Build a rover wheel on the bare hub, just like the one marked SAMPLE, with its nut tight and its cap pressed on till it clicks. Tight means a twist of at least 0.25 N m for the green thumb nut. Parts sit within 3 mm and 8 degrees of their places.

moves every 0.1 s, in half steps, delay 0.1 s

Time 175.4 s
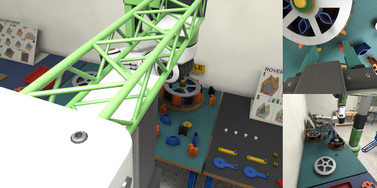C537 R551709547507600501540499408059e474645514

R619498548502508497500
R619500545503508495500
R618502547503508495500
R617510548502508497500e609498546
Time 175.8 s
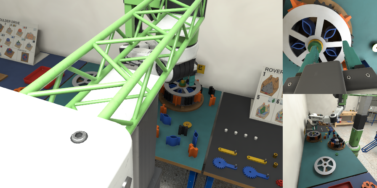C537 R576709557510600502534499406059e497646527

R619530548502508497500e613502536
R618548547505508496500
R607562542505508496500
R592564539505506496500
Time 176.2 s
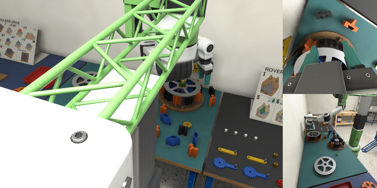C537 R599715565511599502529499404059e516647532

R565552529502504497500
R538534518
R515516510503502499500
hold
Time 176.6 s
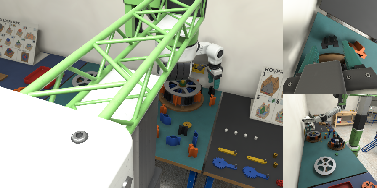C537 R614726571513599502526499403059e535652532

R499500502
R499498502501500498500
R500500500
R501508498
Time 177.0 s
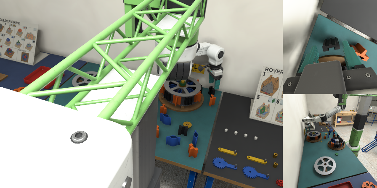C537 R614726571514599503525500403059e534652532

R501518498
R501534498
R500544500
R500540500
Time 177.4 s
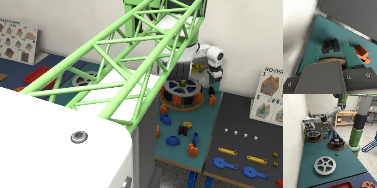C537 R614731571514599504525500403059e536655530

R500526500500500500474
R500512500
hold
hold
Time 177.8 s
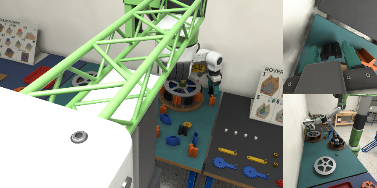C537 R614737571514599503525500403059e537657529

hold
hold
hold
hold
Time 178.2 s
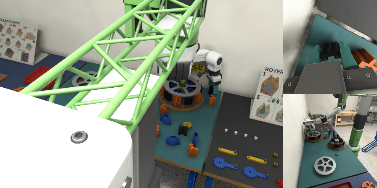C537 R614736571514599503525500403045e537657529

hold
R501484498e496486507
R498462499
R496432499
R492408497500498500500
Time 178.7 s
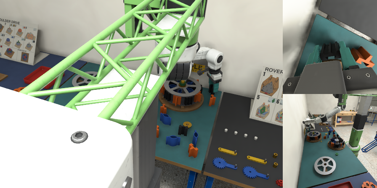C537 R614729571514599504525500403045e535653531

R471396493500494500500
R444396487499488502500e423452514
R410400481497482501500e397456506
R386410473497478501500e380464493
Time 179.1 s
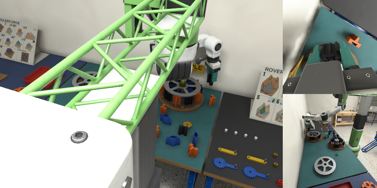C537 R603707569513599505533500406045e519644534

R371438470497476501500e374480477
R370468469498474503500e378494463
R368490468498472503500e383504452
R368496468497472501500e386506441
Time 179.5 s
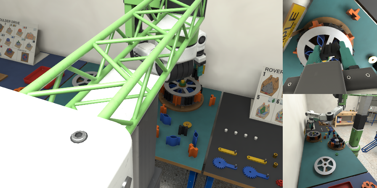C537 R576699562511599507550501414045e493642527

R368500468497474501500e389506432
R368500468499474502500e395506423
R367500469499474502500e399500417
R367502469500474500500
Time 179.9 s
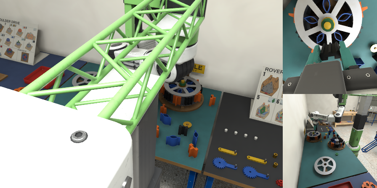C537 R548698556510599509566500425045e470643511

R367502469500472500500
R370500469500472500500
R370498469500474500500e433494395
R370502469500474500500e439490393
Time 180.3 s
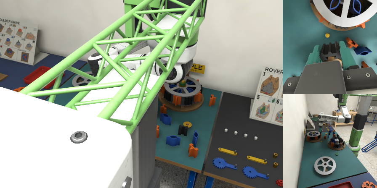C537 R520699550508599511579500439045e453643489

R368512470500474500500
R371526470500474500500
R380546471500476500500
R392560474500478500500
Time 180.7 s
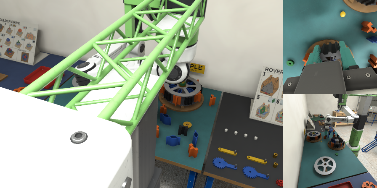C537 R493704544506599513589500455045e445645466

R423552482500484500500
R453536488500490500500
R480516494
hold
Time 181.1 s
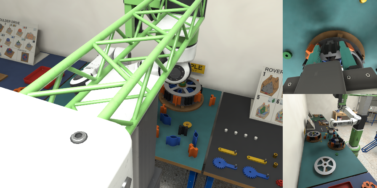C537 R481713541506599513593499463045e445649458

hold
R500500500
Re498492503
R500504500
R499508502
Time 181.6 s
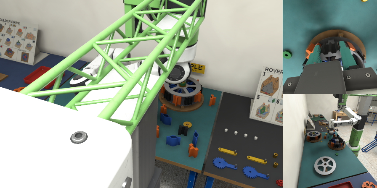C537 R481713541506599513593500462045e444648458

R502512501
R502510501
hold
hold
R501504498
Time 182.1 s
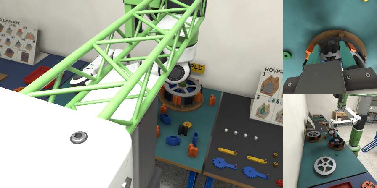C537 R481714541506599513593499462045e445648458

R501500498
R501504498
R501508498
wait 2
R503504499
R503500499
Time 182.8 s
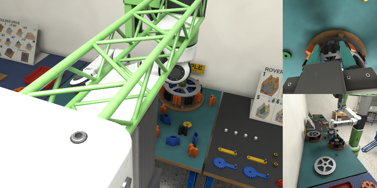C537 R481714541506599513593500462045e445648458

R503504499
R500506500
hold
R500502500
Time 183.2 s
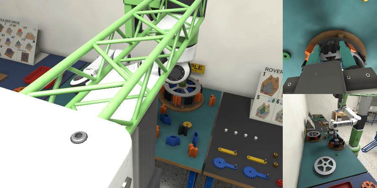C537 R481715541506599513593500462045e445649458

hold
hold
R500508500
R500520500
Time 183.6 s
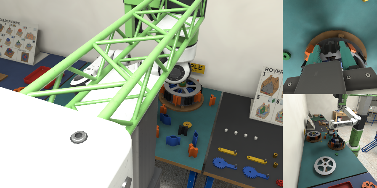C537 R481716541506599513593500462045e445649458

R500532500
R500540500
R500542500
R500538500
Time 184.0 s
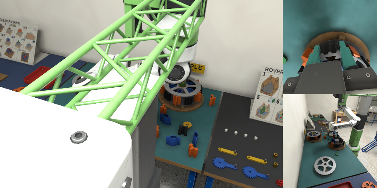C537 R481724541506599513593500462045e447654458

R500530500
R499520502
hold
hold
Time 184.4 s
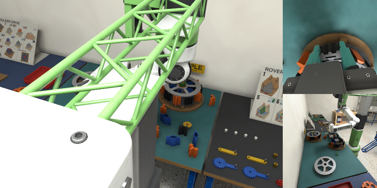C537 R481728541506599513593500462045e448656457

hold
R500500500500500500510
R500500500500500500509
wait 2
R500500500
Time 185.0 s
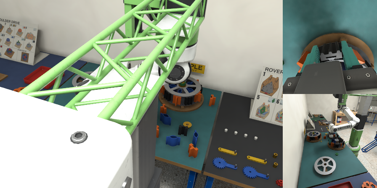C537 R481728541505599513593500462055e448656458

hold
hold
hold
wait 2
R500484500
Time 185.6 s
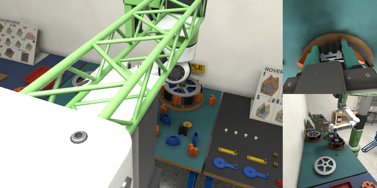C537 R481728541506599513593500462054e448656458

R500466500
R502452501e487472501
R507448500500502500500e487470506
R526464500499510502500e493480514
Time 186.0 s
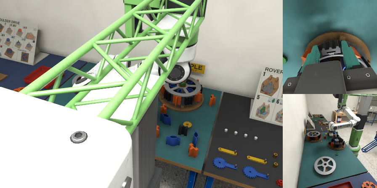C537 R482719541506599513593500462054e446651458

R548484503501518503505e501492527
R580496505499528504500
R604500506498536506500
R620500507498540506500
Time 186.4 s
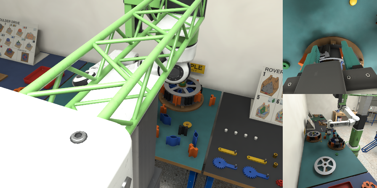C537 R497717542505599512584502445059e447650468

R626500509498542506500
R627500507498544506500e541498604
R629500508497546505500
R626500509497546505500
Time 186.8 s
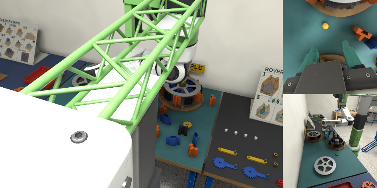C537 R524717544503600509562505421059e456651489

R626500509498544503500
R627500507498544503500
R627498507498544503500
R627498507498544503500e596492590
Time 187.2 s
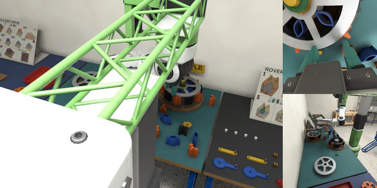C537 R551718545503600505533504406059e474652510

R627500507498544503500
R626500509498546503500
R626500509498546503500
R627502507499544502500
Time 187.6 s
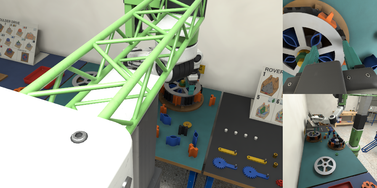C537 R578718547501600503500503400059e497650526

R624508508497542501500
R615524507497540501500e615498528
R599538506497536501500
R570538506500526500500
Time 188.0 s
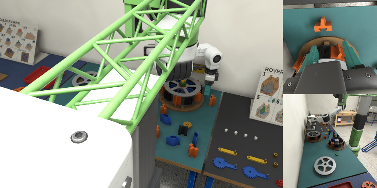C537 R602722548500600500471500404059e522650532

R543530504501514498500
R519516503501506498500
hold
hold
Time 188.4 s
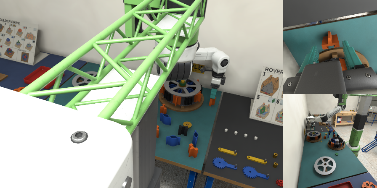C537 R608727548500600500464500407059e529652532

hold
hold
R499508497
R501518496
R502534497
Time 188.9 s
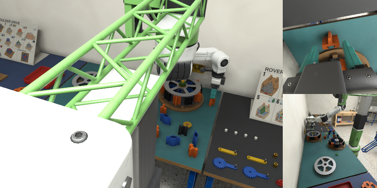C537 R608728548500600500464500407059e529653531

R501544498
R500540500
R500526500500500500474
R500512500
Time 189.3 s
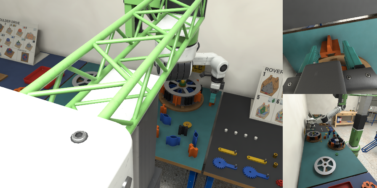C537 R608736548500600500464500407059e530657529

R500504500
hold
hold
hold
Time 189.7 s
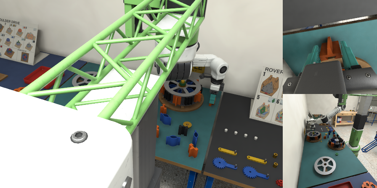C537 R608737548500600500464500407046e531657529

hold
hold
R500484500
R500464500e493478510
R498434499e486462517
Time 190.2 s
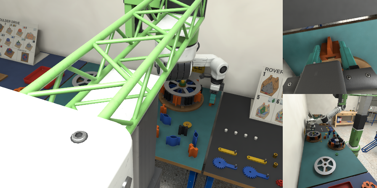C537 R608735548500600500464500407045e530655530

R494412498
R481402497500496500500
R459406492500490500500
R427428487499482502500e422470501
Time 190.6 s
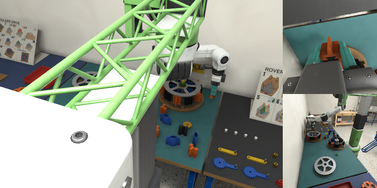C537 R605717548501600500466501406045e523647533

R398454483499476502500e401480490
R382478479499472502500e383496473
R374492477497470501500e378504460
R372500475497470501500e376504449
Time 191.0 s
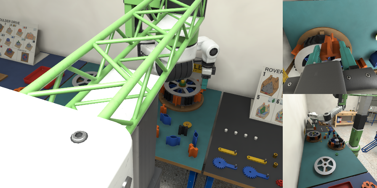C537 R587708545500600501481501402045e506644531

R370502476500470500500
R370502476500470500500
R370502476499470502500
R370500476499468502500
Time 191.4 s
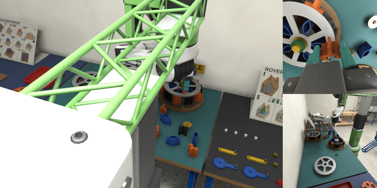C537 R557708539501600501505501400045e474646514

R370500476499468502500e403490404
R371500477498470499500e410486397
R371500477498470499500e420484392
R370500479499470502500
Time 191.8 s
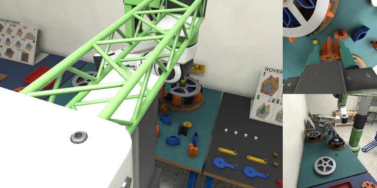C537 R529708535501600500528500404045e455643492

R373500478499470502500
R382508479500472500500
R397514482500476500500
R425520486499482502500
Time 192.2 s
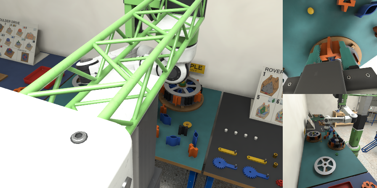C537 R503709530501600500547500412045e445641470

R455522492499490502500
R479514496
R493504500502498501500
R500500500
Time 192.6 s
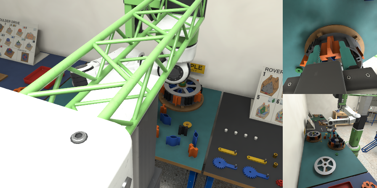C537 R495713529500600500553499415045e444642465

hold
hold
R500504500
R501510498
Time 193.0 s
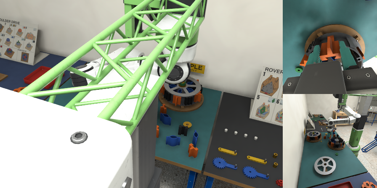C537 R495713529500600500553500415045e444642465

R501512498498500499500
R501510498
hold
R500502500
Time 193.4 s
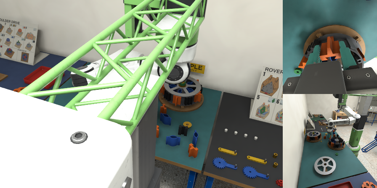C537 R495715529500600500553499415045e444644465

hold
hold
R502508501
R502520501
R500532500
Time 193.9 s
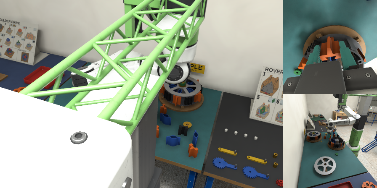C537 R495717529500600499553499415045e444644465

R500538500
R500542500
R500540500e506514499
R500528500
